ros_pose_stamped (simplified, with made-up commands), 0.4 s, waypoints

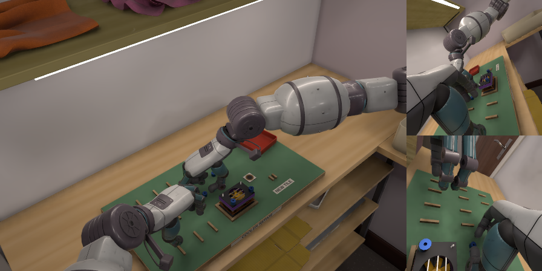R 688 43 32, 0 0 -100, 50 87 0, 11, tips 24 36 133, 26 80 135, 9 54 93. L 593 172 98, 12 -32 -94, -32 88 -34, 62, tips 21 -17 153, 34 -98 154, 9 -99 154. Base. Camera 135 471 799, 61 -48 -63, -64 -77 -3
right_pose: {position: {x: 0.6876, y: 0.0427, z: 0.0318}, orientation: {x: -0.258, y: -0.966, z: 0.001, w: 0.001}}
right_gripper: {position: 0.0105}
right_thumb: {thumb_x: 0.0241, thumb_y: 0.0363, thumb_z: 0.1329}
right_index: {index_x: 0.0259, index_y: 0.0803, index_z: 0.1348}
right_middle: {middle_x: 0.0086, middle_y: 0.0542, middle_z: 0.0926}
left_pose: {position: {x: 0.5928, y: 0.1716, z: 0.0977}, orientation: {x: -0.169, y: 0.970, z: -0.170, w: 0.032}}
left_gripper: {position: 0.0616}
left_thumb: {thumb_x: 0.0212, thumb_y: -0.0169, thumb_z: 0.1529}
left_index: {index_x: 0.0336, index_y: -0.0984, index_z: 0.1544}
left_middle: {middle_x: 0.0090, middle_y: -0.0993, middle_z: 0.1545}
base: {forward: 0.0000, left: 0.0000, turn_left: 0.000}

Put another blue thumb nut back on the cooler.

right_pose: {position: {x: 0.6872, y: 0.0405, z: 0.0174}, orientation: {x: -0.259, y: -0.966, z: 0.002, w: 0.001}}
right_thumb: {thumb_x: 0.0242, thumb_y: 0.0364, thumb_z: 0.1329}
right_index: {index_x: 0.0255, index_y: 0.0801, index_z: 0.1347}
right_middle: {middle_x: 0.0086, middle_y: 0.0542, middle_z: 0.0928}
left_pose: {position: {x: 0.5928, y: 0.1715, z: 0.0975}, orientation: {x: -0.169, y: 0.970, z: -0.170, w: 0.032}}
left_thumb: {thumb_x: 0.0213, thumb_y: -0.0162, thumb_z: 0.1530}
left_index: {index_x: 0.0336, index_y: -0.0987, index_z: 0.1544}
left_middle: {middle_x: 0.0090, middle_y: -0.0992, middle_z: 0.1544}
base: {forward: 0.0000, left: 0.0001, turn_left: 0.000}
